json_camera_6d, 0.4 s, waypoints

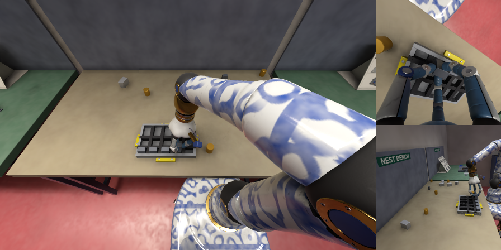R -32 78 533, -15 70 70, -99 -10 -11, 17, tips 0 -15 144, 15 8 146, -16 8 145. Base. Head 0 55. Camera 1416, 0 -57 -82
{"arm": {"position": [-0.032, 0.078, 0.533], "rotation": [0.006, 0.711, -0.703, -0.989, -0.099, -0.108], "gripper": 0.017, "thumb": [0.000, -0.015, 0.144], "index": [0.015, 0.008, 0.146], "middle": [-0.016, 0.008, 0.145]}, "base": [0.000, 0.000, 0.000], "head": [0.001, 0.961]}

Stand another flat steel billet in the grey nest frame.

{"arm": {"position": [-0.032, 0.078, 0.533], "rotation": [0.006, 0.711, -0.703, -0.989, -0.097, -0.107], "gripper": 0.002, "thumb": [0.000, -0.009, 0.142], "index": [0.001, 0.005, 0.138], "middle": [-0.003, 0.004, 0.139]}, "base": [0.000, 0.000, 0.000], "head": [-0.002, 0.960]}
